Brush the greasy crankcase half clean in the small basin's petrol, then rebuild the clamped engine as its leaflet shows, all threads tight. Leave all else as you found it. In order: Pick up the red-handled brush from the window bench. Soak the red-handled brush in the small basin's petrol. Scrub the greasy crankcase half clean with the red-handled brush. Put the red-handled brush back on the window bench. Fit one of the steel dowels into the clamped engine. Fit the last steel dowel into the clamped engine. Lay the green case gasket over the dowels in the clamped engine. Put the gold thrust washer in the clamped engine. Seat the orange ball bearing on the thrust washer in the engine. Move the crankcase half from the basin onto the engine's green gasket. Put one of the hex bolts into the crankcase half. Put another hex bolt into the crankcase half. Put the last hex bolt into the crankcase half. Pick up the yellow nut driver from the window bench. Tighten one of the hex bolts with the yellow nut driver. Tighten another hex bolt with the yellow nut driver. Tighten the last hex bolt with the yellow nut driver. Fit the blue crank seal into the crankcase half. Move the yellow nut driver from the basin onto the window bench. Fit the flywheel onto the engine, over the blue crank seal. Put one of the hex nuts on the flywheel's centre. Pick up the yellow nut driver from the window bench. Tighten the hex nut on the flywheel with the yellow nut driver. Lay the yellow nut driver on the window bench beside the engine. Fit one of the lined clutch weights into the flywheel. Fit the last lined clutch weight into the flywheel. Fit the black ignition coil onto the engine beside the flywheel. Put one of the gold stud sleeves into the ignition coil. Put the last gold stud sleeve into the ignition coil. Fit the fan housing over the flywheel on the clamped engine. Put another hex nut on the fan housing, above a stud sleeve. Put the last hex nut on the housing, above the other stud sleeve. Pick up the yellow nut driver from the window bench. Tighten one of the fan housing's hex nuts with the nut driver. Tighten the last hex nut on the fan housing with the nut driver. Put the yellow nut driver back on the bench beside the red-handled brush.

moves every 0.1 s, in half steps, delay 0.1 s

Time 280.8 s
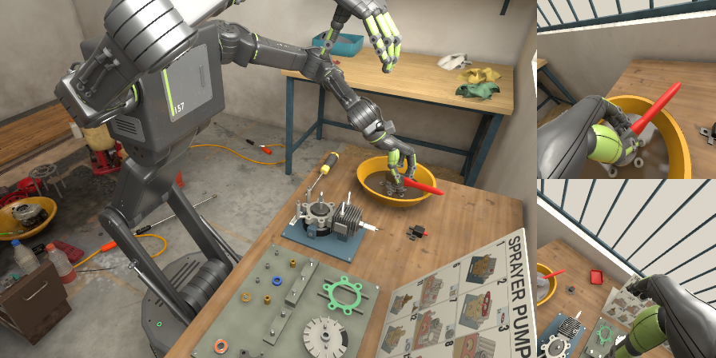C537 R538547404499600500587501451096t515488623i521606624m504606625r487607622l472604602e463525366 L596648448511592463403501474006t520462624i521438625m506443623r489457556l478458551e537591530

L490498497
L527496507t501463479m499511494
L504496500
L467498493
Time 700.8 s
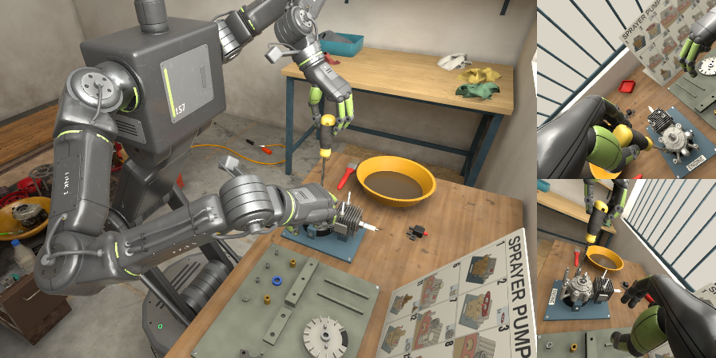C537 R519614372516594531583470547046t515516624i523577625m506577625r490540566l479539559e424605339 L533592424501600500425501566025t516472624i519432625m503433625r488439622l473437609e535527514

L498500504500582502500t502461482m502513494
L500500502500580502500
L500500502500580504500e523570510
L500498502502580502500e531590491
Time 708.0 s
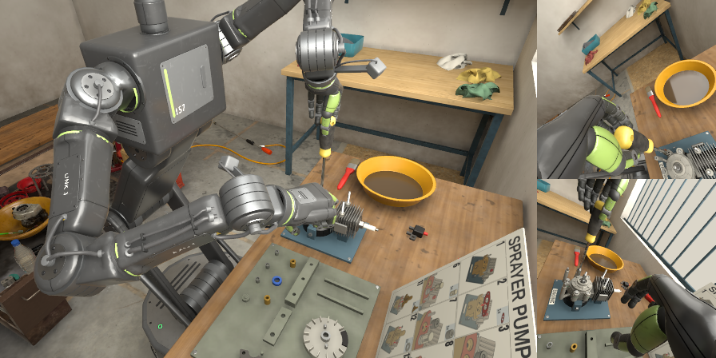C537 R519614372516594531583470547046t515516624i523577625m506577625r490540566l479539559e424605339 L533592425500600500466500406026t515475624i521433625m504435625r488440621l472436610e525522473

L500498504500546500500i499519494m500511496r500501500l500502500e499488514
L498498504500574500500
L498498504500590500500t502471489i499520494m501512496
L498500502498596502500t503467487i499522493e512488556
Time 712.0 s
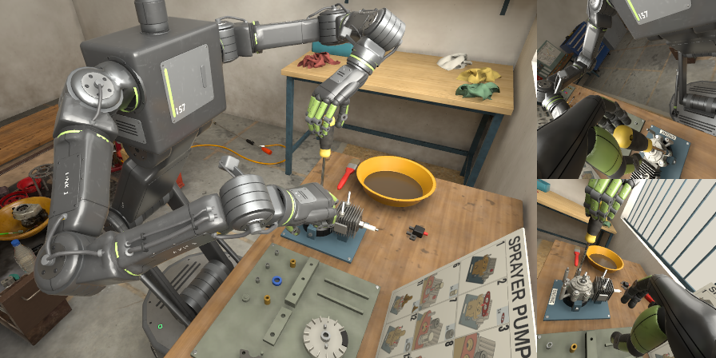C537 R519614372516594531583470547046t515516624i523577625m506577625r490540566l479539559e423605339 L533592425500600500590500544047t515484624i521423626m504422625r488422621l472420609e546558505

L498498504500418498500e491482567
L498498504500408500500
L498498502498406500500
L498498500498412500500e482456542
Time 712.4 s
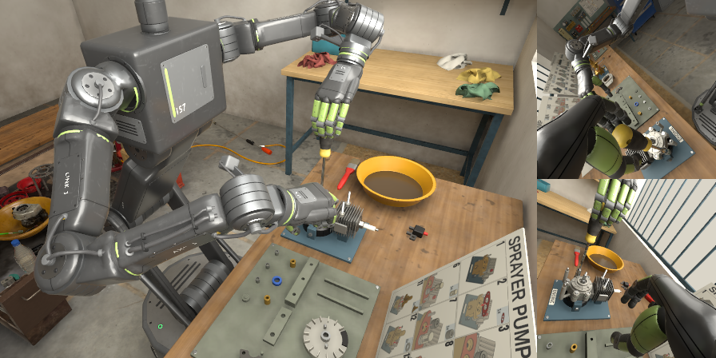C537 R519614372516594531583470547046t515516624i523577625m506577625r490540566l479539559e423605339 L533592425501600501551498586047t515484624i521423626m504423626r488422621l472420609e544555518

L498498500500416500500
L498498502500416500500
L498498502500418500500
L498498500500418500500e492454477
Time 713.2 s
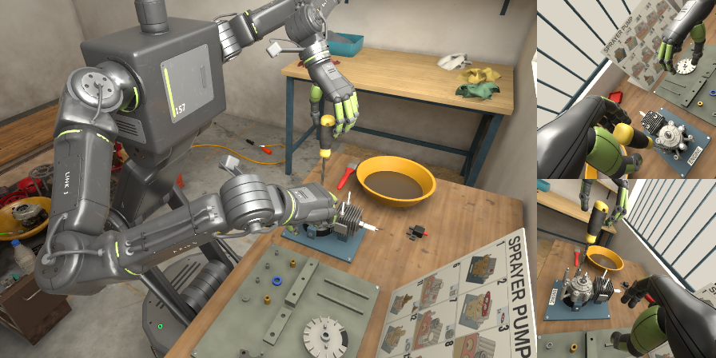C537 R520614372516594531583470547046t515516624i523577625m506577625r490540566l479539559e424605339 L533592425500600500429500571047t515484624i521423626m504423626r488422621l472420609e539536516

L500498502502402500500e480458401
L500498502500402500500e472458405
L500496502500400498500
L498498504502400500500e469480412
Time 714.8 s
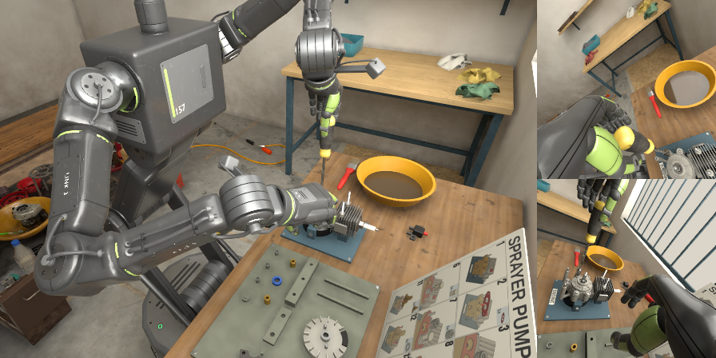C537 R519614372516594531583470547046t515516624i523577625m506577625r490540566l479539559e424605339 L533592425500600500466500406045t515484624i521424626m504424626r488423621l472421609e525522472

Lt500495500i500506500m500506500r500504500l500504500
Lt500494500i500505500m500505500r500504500l500504500
Lt500494499i500504500m500505500r500504500l500504500
Lt500494500i500505500m500506500r500504500l500505500
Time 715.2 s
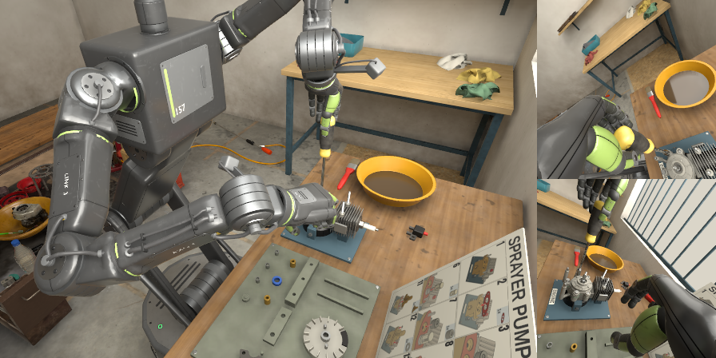C537 R519614372516594531583470547046t515516624i523577625m506577625r490540566l479539559e424605339 L533592425500600500466500406031t515477625i521432626m504432626r488429621l472427609e525522472

Lt500499500i500501500m500505500r500504500l500505500
Lt500499500i500501500m500501500r500505500l500506500
Lt501485496i499507498m500502498r500508500l500507500
Lt503469489i499515495m501507497
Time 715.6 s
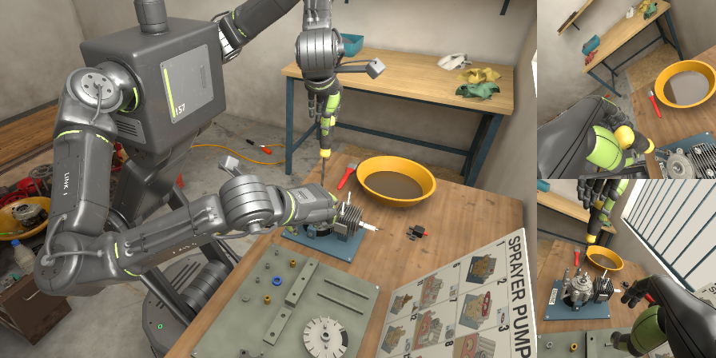C537 R519614372516594531583470547046t515516624i523577625m506577625r490540566l479539559e424605339 L533592425500600500466500406026t515476625i521434626m504436626r488434621l472433609e525522472

Lt505457480i499523491m501512495
L500498504500502500500t505460481i499524491
L500498504500526500500i499526490m500514494r500501500l501501500
L498498502498560500500
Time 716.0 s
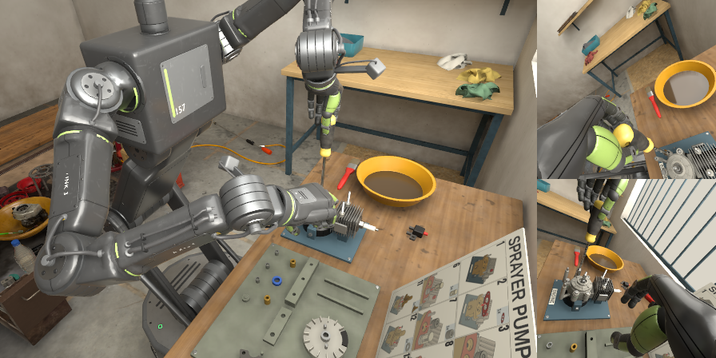C537 R519614372516594531583470547046t515516624i523577625m506577625r490540566l479539559e424605339 L534592425500600500465500406022t515471624i521433626m504435625r488440621l472438609e525522472

L498498504498582502500e502482536
L498498504500594502500
L498498504500598500500
L498498502500598500500e519496568
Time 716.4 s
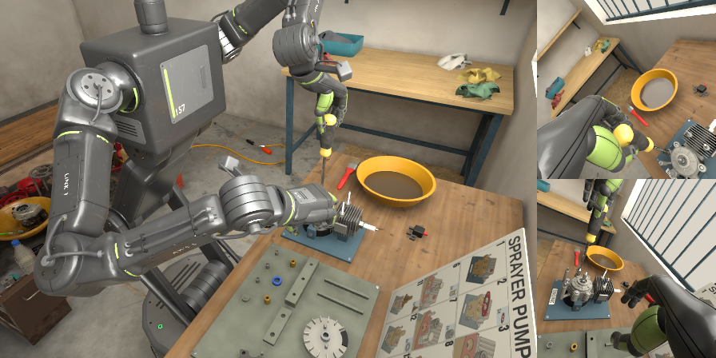C537 R519614372516594531583470547046t515516624i523577625m506577625r490540566l479539559e424605339 L533592425500600500420500440022t515471624i521433626m503435625r488441621l473439609e526519480

L498500502500598502500
L498500504500598502500e527516589
L498500504498598502500
L496500504498598502500e526538597
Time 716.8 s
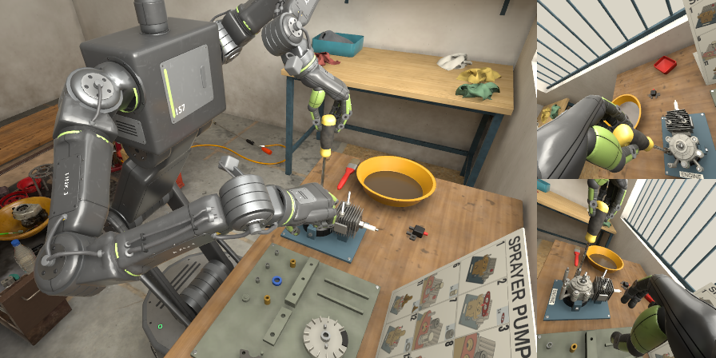C537 R519614372516594531583470547046t515516624i523577625m506577625r490540566l479539559e424605339 L533592424500600501401500512022t515471624i521433626m503436625r488441621l473439609e530520497

L497500506500600502500
L498500504500598502500
L498500504500592502500e515550568
L500500504500584502500
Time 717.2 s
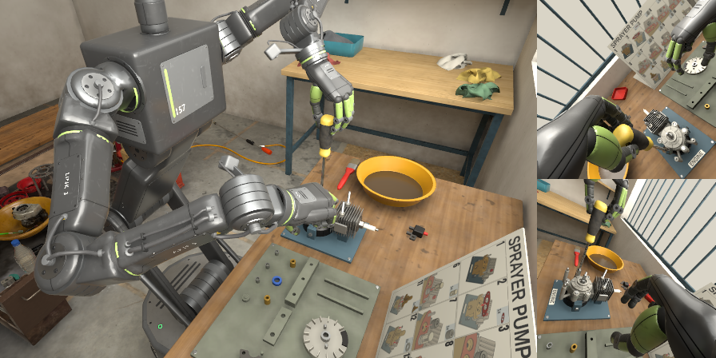C537 R519614372516594531583470547046t515516624i523577625m506577625r490540566l479539559e424605339 L533592425501600500436500577022t515471624i521433626m503436625r488441621l473439609e536530517

L500498502500580502500
L500498502500578504500e523570512
L500498502500578502500e531592495
L502498504502584502500e531590477
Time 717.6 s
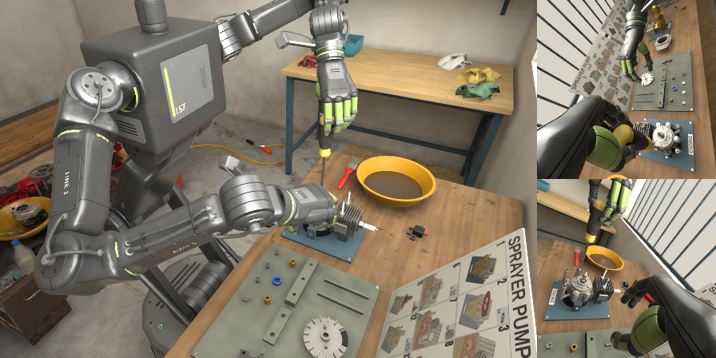C537 R519614372516594531583470547046t515516624i523577625m506577625r490540566l479539559e424605339 L533592425501600500494500600022t515471624i521433626m503436625r488441621l473439609e539541525

L500498504502590502500
L498498502500596500500t503461482
L498498502500598500500
L498498502500588500500e510510427
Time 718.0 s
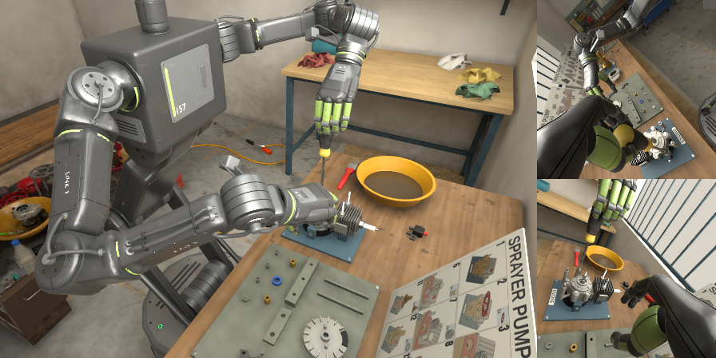C537 R520614372516594531583470547046t515516624i523577625m506577625r490540566l479539559e423605339 L533592425501600500558500582022t516471624i520433626m503436625r488441621l473439609e544556517

L498498500500572498500
L500498502500544498500
hold
L500498504502504500500
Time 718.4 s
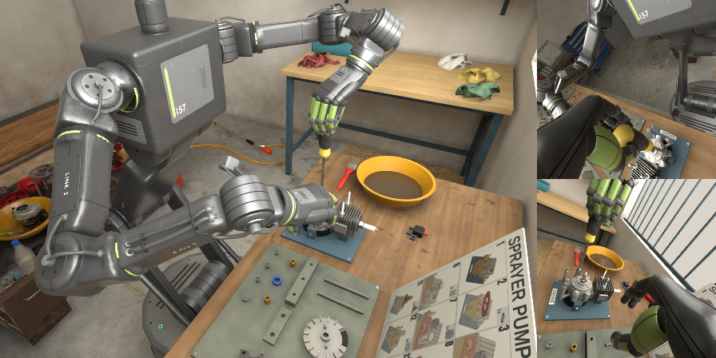C537 R519614372516594531583470547046t515516624i523577625m506577625r490540566l479539559e423605339 L533592425500600499591500542021t517471624i520433626m503437625r488441621l473439609e546558505

hold
hold
Lt500464484i500524491m502512495
Lt500483495i500511497m501505498
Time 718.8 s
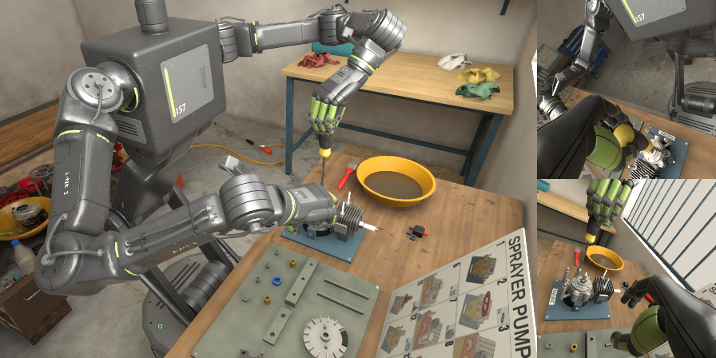C537 R519614372516594531583470547046t515516624i523577625m506577625r490540566l479539559e423605339 L533592425500600500592500540021t516471624i520433626m503436625r488441621l473439609e546558504

Lt500501500i499500500m499500500
Lt500502500i499497500m499498500r500497500l500497500
Lt500504500i500495500m499496500r500495500l500495500
L498498502t500512499i500488499m500488499r500488500l500486500
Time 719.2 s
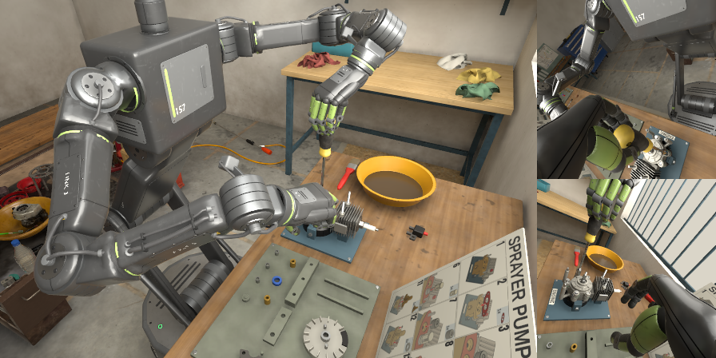C537 R519614372516594531583470547046t515516624i523577625m506577625r490540566l479539559e423605339 L533592425500600500592500540026t516474625i520431626m502435625r488440621l473438609e546558504

Lt499512500m501488500r500489500
Lt499507500i500496500m501492500r500488500l500488500
Lt499501500r500492500
Lm501500500
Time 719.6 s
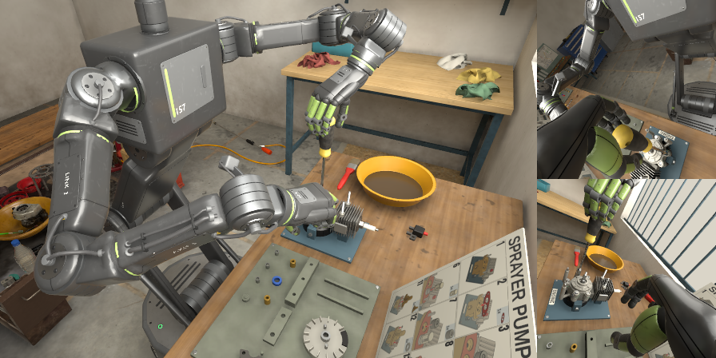C537 R519614372516594531583470547046t515516624i523577625m506577625r490540566l479539559e423605339 L533592425500600500592500540049t515485624i520421625m503423625r488427621l473424610e546558504

Lt500499500
L498498502498496500500
L498498502498490500500
L498498504500466498500
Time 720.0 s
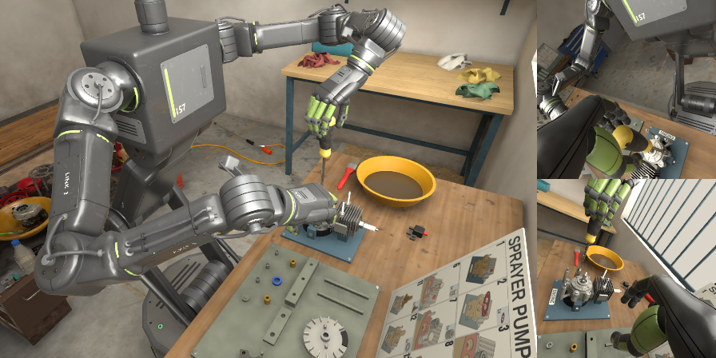C537 R519614372516594531583470547046t515516624i523577625m506577625r490540566l479539559e423605339 L533592425500600500591500541047t515484624i520422626m504422625r488422621l473420610e546558504

L498498504500440498500
L498498504500420500500e491482565
L498498504500408500500
L498498502500408500500
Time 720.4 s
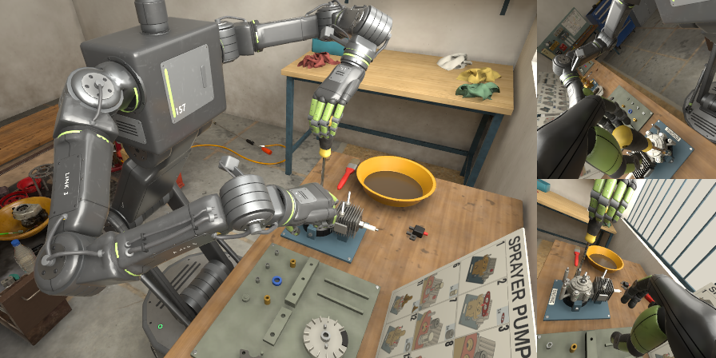C537 R520614372516594531583470547046t515516624i523577625m506577625r490540566l479539559e423605339 L533592425501600501567499574047t515484624i520422626m504423625r488422621l473420610e545556514

L498498500498412500500e483462545
L498498500498414500500
L498498502500416500500e485452512
L498498502500418500500
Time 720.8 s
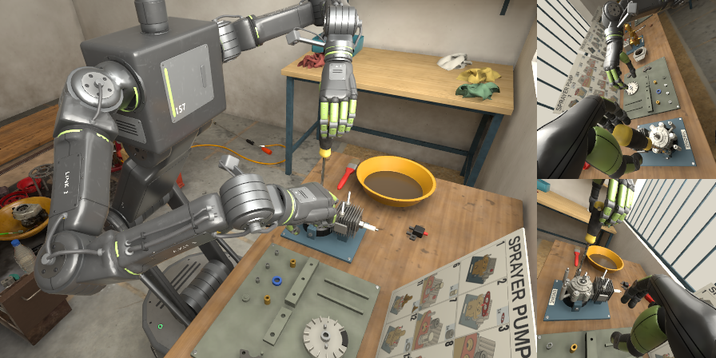C537 R519614372516594531583470547046t515516624i523577625m506577625r490540566l479539559e423605339 L533592425501600501505499600047t515484624i520422626m504423625r488422621l473420610e541548524

L498498500500418500500
L498498500500414500500
L500498500500410500500e494454439
L500498500500406500500
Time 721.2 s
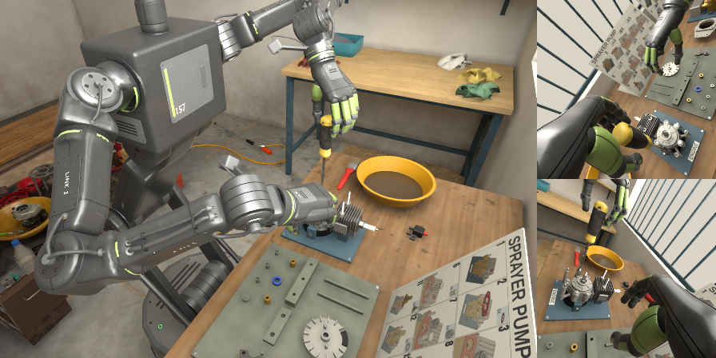C537 R519614372516594531583470547046t515516624i523577625m506577625r490540566l479539559e424605339 L533592425500600501444500583047t515484624i520422626m504423625r488422621l473420610e539539520

L500498502502402498500e487452408
L500498502502400498500
L500498502502400500500e472456401
L500498502502402500500
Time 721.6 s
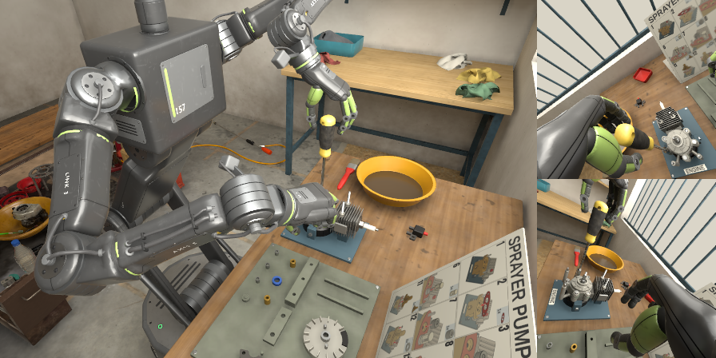C537 R519614372516594531583470547046t515516624i523577625m506577625r490540566l479539559e424605339 L533592425500600500403500525047t515484624i520422626m504423625r488422621l473420610e537529502

L498496502502402498500e469478412
L498498504502400500500e462476420
L500498504500400500500
L498498502500404500500e472494441
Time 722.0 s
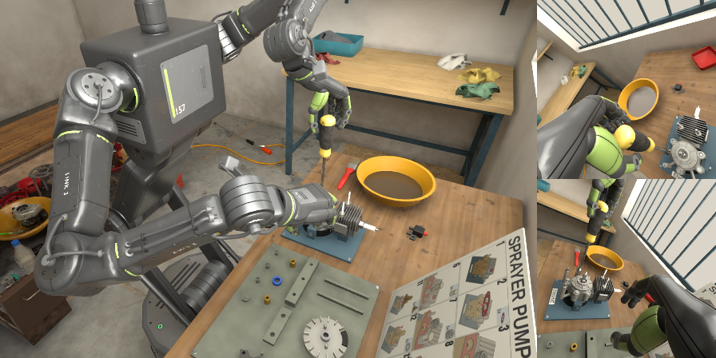C537 R519614372516594531583470547046t515516624i523577625m506577625r490540566l479539559e424605339 L533592425500600500413500451047t515484624i520422626m504423625r488422621l473420610e529522483

L498500504500416500500e473494451
L500496504500432498500
L500498504500458500500
L500498504500484502500
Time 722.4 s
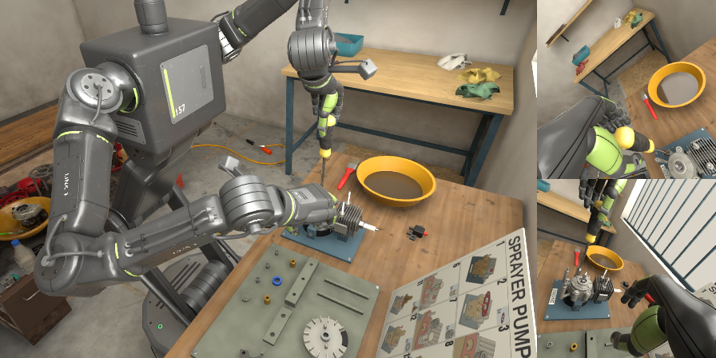C537 R519614372516594531583470547046t515516624i523577625m506577625r490540566l479539559e424605339 L533592425501600500459500409047t515484624i520422626m504423625r488422621l473420610e525521473

hold
hold
Lt500498500i501503500m500502500r500502500
Lt500495500i501505500m500505500r500505500l500503500
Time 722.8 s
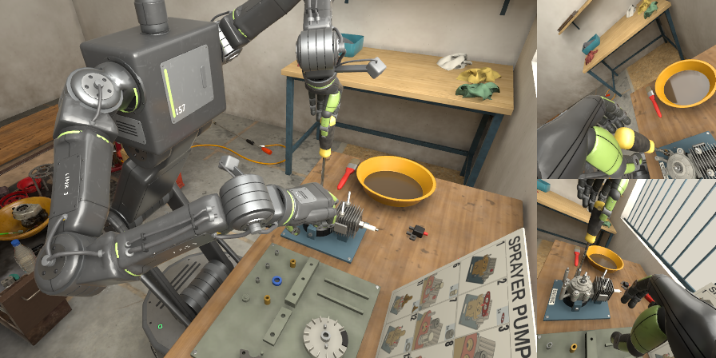C537 R519614372516594531583470547046t515516624i523577625m506577625r490540566l479539559e424605339 L533592425500600500466500406047t515484624i520422626m504423625r488422621l473420610e525522473

Li500505500
Lt500496500i500506500m500504500r500505500
Lt500496500i500506500m500504500r500504500l500503500
Lt500496500i500506500m500504500r500504500
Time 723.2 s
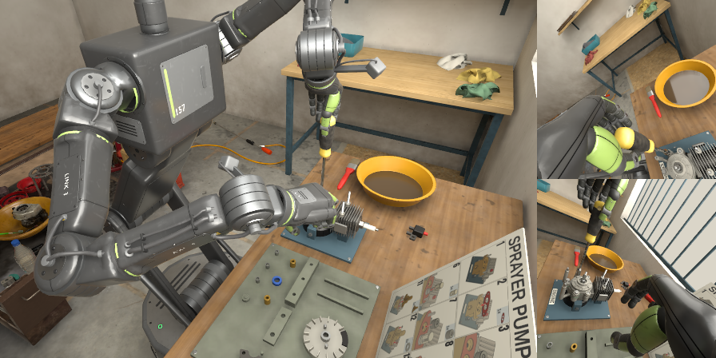C537 R519614372516594531583470547046t515516624i523577625m506577625r490540566l479539559e424605339 L533592425500600500466500406037t515480624i521428626m504428625r488428621l473423610e525522473

Lt500496500i500506500m500504500r500504500l500503500
Lt500496500i500506500m500504500r500504500l500504500
Lt500501500i500501499m500504500r500504500
Li500500499m500505500r500504500l500504500
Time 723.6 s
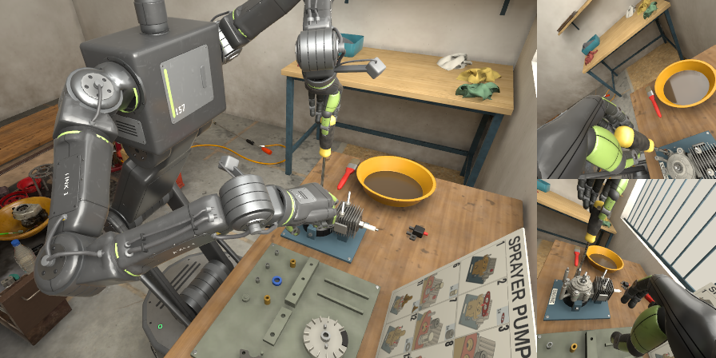C537 R519614372516594531583470547046t515516624i523577625m506577625r490540566l479539559e424605339 L533592425500600500466500406028t515477625i521434626m504433625r488433621l473427610e525522473

Lt500496499i500503499m499500500r500506500l500507500
Lt502478494i499512497m500503498l500509500
Lt503467489i499517495m500506497
L500500502500522500500t503469489i499518494m501508497
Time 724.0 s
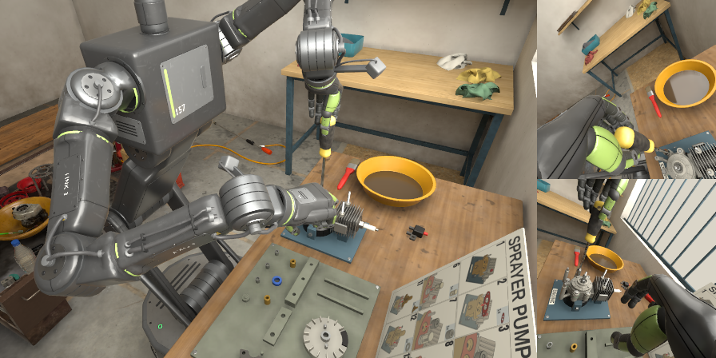C537 R519614372516594531583470547046t515516624i523577625m506577625r490540566l479539559e424605339 L533592425500600500466500406026t515476624i521435625m504434625r488439621l472435610e525522473

L500498502500552500500i499520493
L498498504498572500500t502470489i499522493m501509497r500501500e501482528
L498500504498584500500t501468487i499523491
L498500504500590500500t500464484i499526490m501509496
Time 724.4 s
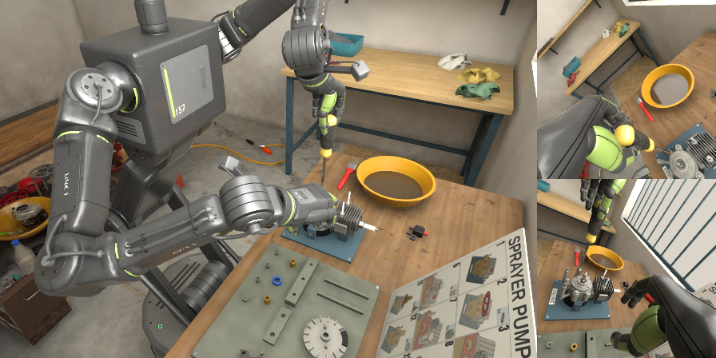C537 R519614372516594531583470547046t515516624i523577625m506577625r490540566l479539559e424605339 L533592425500600500437500423023t519473624i521434626m504435625r488440621l472438610e525520477

L498500504500590500500t499462483i499527489m501510496
L500500504500590502500e517498568
L499500506500590502500t496462483
L497500506498590502500
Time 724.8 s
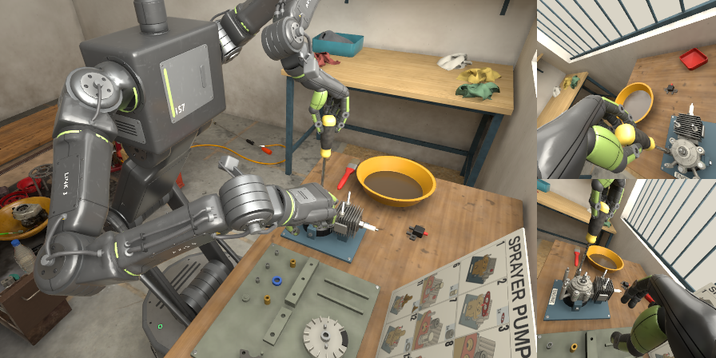C537 R519614372516594531583470547046t515516624i523577625m506577625r490540566l479539559e424605339 L533592425500600500402500480021t521472624i528437626m504436624r488441621l472438610e528518489

L497500506498590502500e525528589
L499500506500580500500
L501500506500566500500
L500500504498542500500
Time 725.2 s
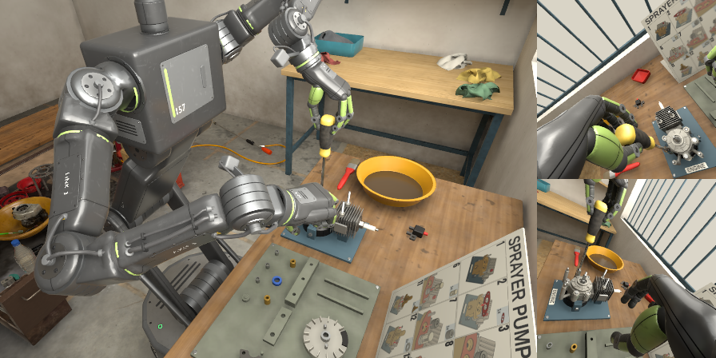C537 R520614372516594531583470547046t515516624i523577625m506577625r490540566l479539559e424605339 L533592425500600501410500543020t523472624i530437626m504437624r488441621l472438610e533523507

Lt491462482i490526489m501507497
hold
hold
L498500502500518502500
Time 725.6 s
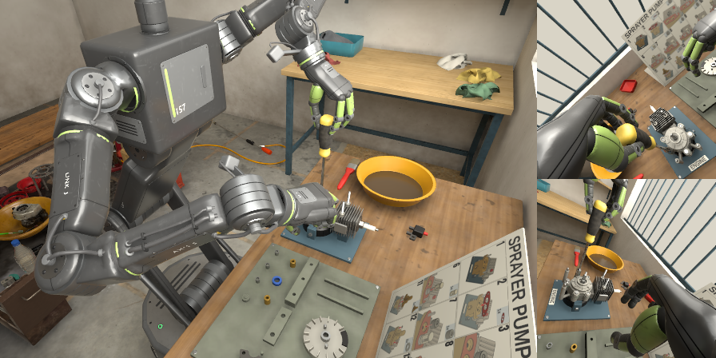C537 R519614372516594531583470547046t515516624i523577625m506577625r490540566l479539559e424605339 L534592426501600500418501558019t525472624i531437625m504438624r488441621l472438610e534526513

L498500502500532502500t490462482i488526488
L500500504500534500500
L500500502500530500500e502512520
L498500502500518502500t487464483i493529487
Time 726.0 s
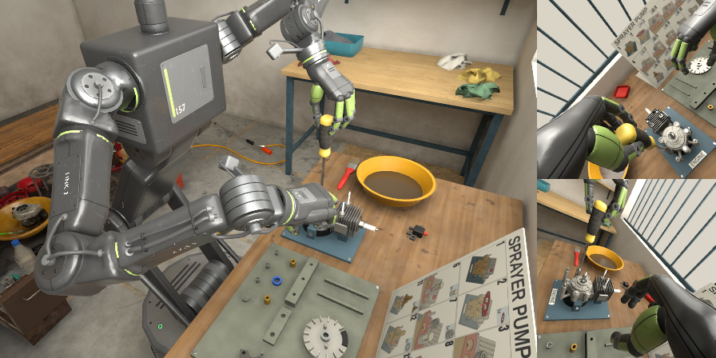C537 R520614372516594531583470547046t515516624i523577625m506577625r490540566l479539559e424605339 L534592425501600500429501570019t525471623i527435626m503438624r488441621l472438610e535529517

hold
Lt485465483m503508496
hold
Lt491472489i498524491m502507497
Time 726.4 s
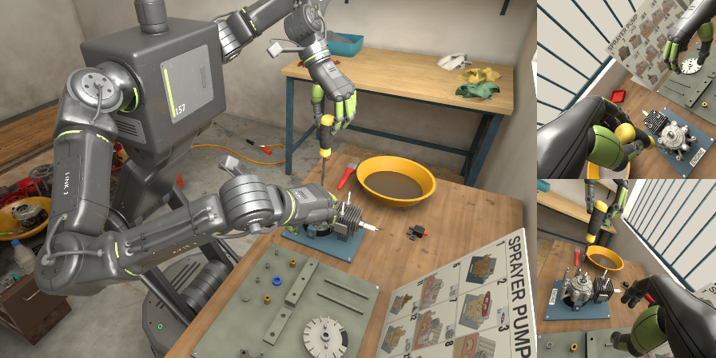C537 R519614372516594531583470547046t515516624i523577625m506577625r490540566l479539559e424605339 L534592425501600500434501575019t525470623i522434626m502438624r488441621l472438610e535529518

Lt495491498i499508498m501502499
Lt500501500i500499500m500499500r500499500l500499500
Lt499503500i500497500m500496500r500496500l500496500
L500500502500502500500t499505500i500496500m500494500r500494500l500494500
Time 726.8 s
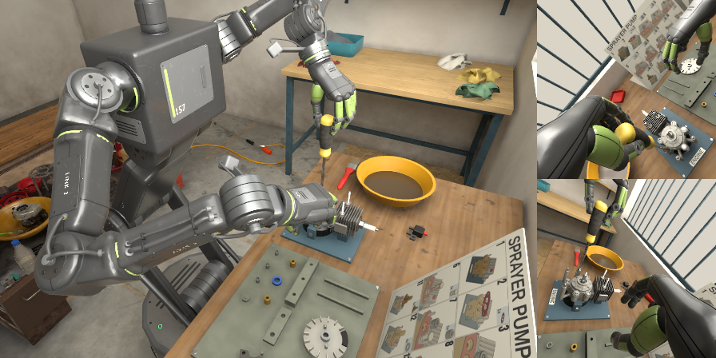C537 R519614372516594531583470547046t515516624i523577625m506577625r490540566l479539559e424605339 L534592425501600500434500575021t526470623i523432626m502438624r488441621l472438610e535529518

Lt494514501i499489499m500486501r500483500l499484500
Lt492513501i499491499m501487501l500486500
Lt492507500i499496499m502492500r500490500
Lt495501500m502498500l501497499
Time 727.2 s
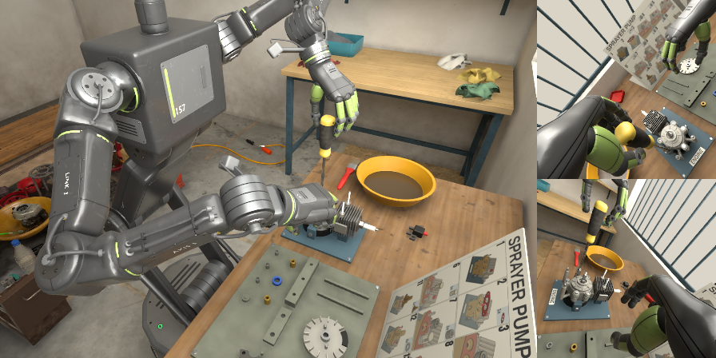C537 R520614372516594531583470547046t515516624i523577625m506577625r490540566l479539559e424605339 L534592425501600500435500576045t521483624i522422626m502424625r488425621l472423610e535529518

hold
hold
L498498502500494500500t499500500
L498498502500486500500
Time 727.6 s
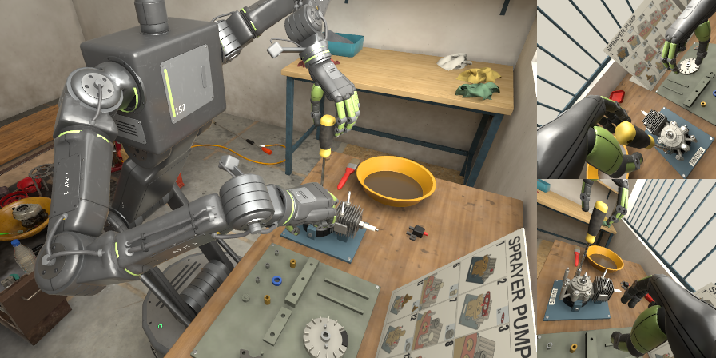C537 R519614372516594531583470547046t515516624i523577625m506577625r490540566l479539559e424605339 L534592425501600500435500576047t516484624i522422625m504422625r488423621l473420609e535529518

L498498502500468500500
L498498500500448500500
L498498500500434500500e487464434
L498498500502426498500
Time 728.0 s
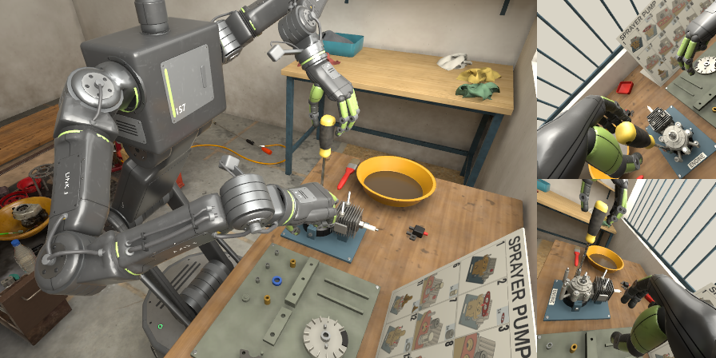C537 R520614372516594531583470547046t515516624i523577625m506577625r490540566l479539559e424605339 L534592425500600500418500558047t515484624i522422625m504422625r488422621l473420609e535526512

L496496500502424498500
L496496500500428500500
L498498500500438500500e480486440
L498500502500452498500
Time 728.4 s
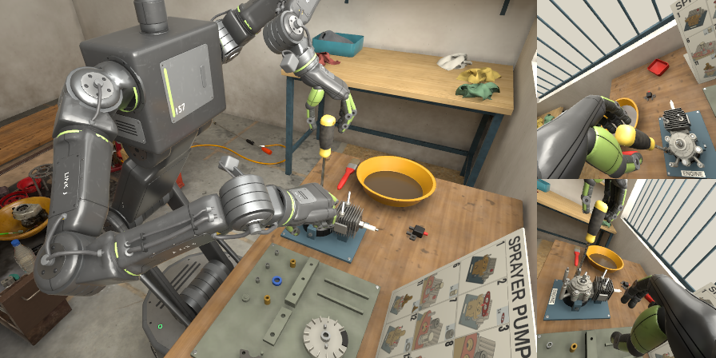C537 R519614372516594531583470547046t515516624i523577625m506577625r490540566l479539559e424605339 L533592425500600500400500505047t515484624i522422625m504422625r488422621l473420609e531520496

L498498504500474498500
L500498504500492500500
hold
hold
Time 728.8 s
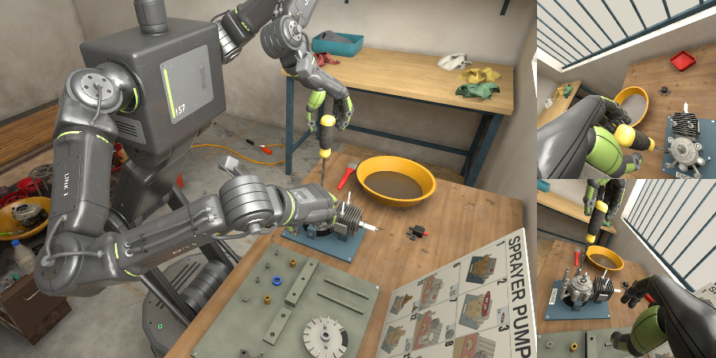C537 R519614372516594531583470547046t515516624i523577625m506577625r490540566l479539559e424605339 L533592425500600500402500482047t515484624i522422625m504422625r488422621l473420609e528518490

hold
hold
Lt500495500i499505500m500504500r500505500l500506500
hold
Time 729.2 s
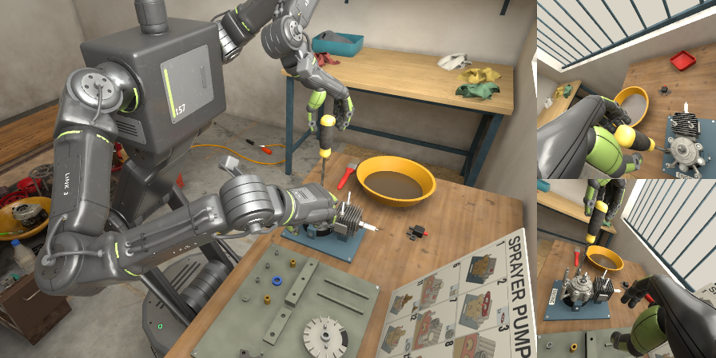C537 R519614372516594531583470547046t515516624i523577625m506577625r490540566l479539559e424605339 L533592425500600500402500482047t515484624i522422625m504422625r488422621l473420609e528518490

Lt500495500i500505500m500504500r500505500l500506500
Lt500496500i500504500m500504500r500505500l500505500
Lt500496500i500504500m500504500r500505500l500505500
Lt500496500i500504500m500504500r500505500l500505500
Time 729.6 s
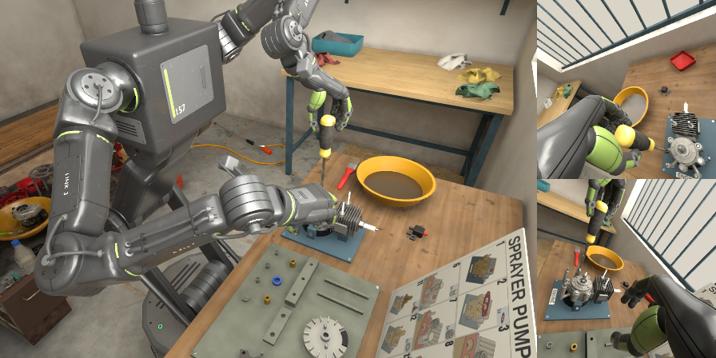C537 R519614372516594531583470547046t515516624i523577625m506577625r490540566l479539559e424605339 L533592425500600500402500482035t515478624i521428625m504428625r488429621l473428609e528518490

Lt499496500i500504500m500504500r500505500l500505500
Lt499501500i500499500m500504500r500505500l500505500
Lm500504500r500505500l500505500
Lm500504500r500505500l500505500
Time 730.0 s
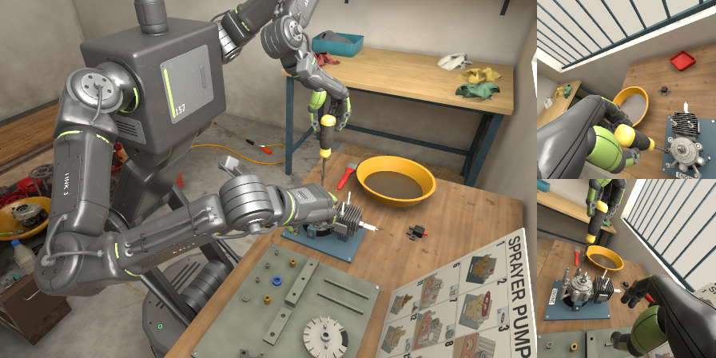C537 R519614372516594531583470547046t515516624i523577625m506577625r490540566l479539559e424605339 L533592425500600500402500482030t515476625i521430626m504433625r488436621l472434609e528518490

Lm500504500r500505500l500505500
Lm500502500r500505500l500505500
Lt501485497i500506499m500502499r500497500l500496500
Lt502476494i500511498m500503498
